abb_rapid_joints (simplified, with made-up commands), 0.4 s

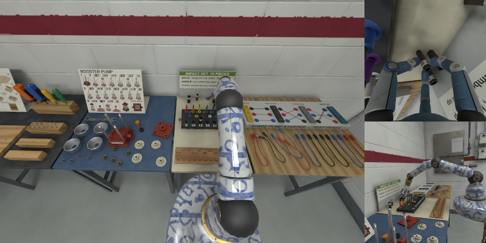R joints -2 61 -17 59 23 37 -12, 773 -80 56, 43 -5 -90, 90 -10 43, 26, tips 0 -21 146, 18 10 146, -18 10 146. Torso joints 538. Base. Camera 16 153 727, 63 2 -78, 3 -100 0
MoveAbsJ [-1.8,60.7,-17.1,59.2,22.9,37.2,-12.5], v10, fine, tool0;
g_MoveTo 25.6;
Set_thumb [0.0,-20.6,146.2];
Set_index [18.3,10.5,146.5];
Set_middle [-18.0,10.3,146.3];
Set_torso [538.5];
Set_base [0.0,0.0,0.0];

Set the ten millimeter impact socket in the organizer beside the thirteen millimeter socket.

g_MoveTo 13.6;
Set_thumb [0.0,-14.1,146.2];
Set_index [12.3,7.4,146.6];
Set_middle [-11.9,7.2,146.3];
Set_base [-0.2,-0.1,0.0];
